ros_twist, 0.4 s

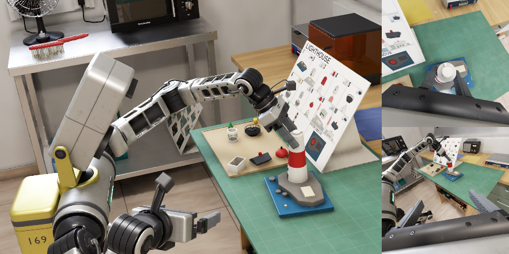R 303 -285 278, 43 80 -42, 89 -46 5, 110. L 612 167 158, 55 -23 -81, -39 -92 -1, 40. Base. Camera 334 -1180 927, 0 89 -46, 99 -5 -10

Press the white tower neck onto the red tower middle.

right_twist: {linear: {x: 0.000, y: 0.000, z: 0.000}, angular: {x: 0.00, y: 0.00, z: 0.00}}
right_gripper: {position: 0.110}
left_twist: {linear: {x: 0.000, y: 0.000, z: 0.020}, angular: {x: 0.00, y: 0.00, z: 0.00}}
left_gripper: {position: 0.030}
cmd_vel: {linear: {x: 0.000, y: 0.000}, angular: {z: 0.000}}
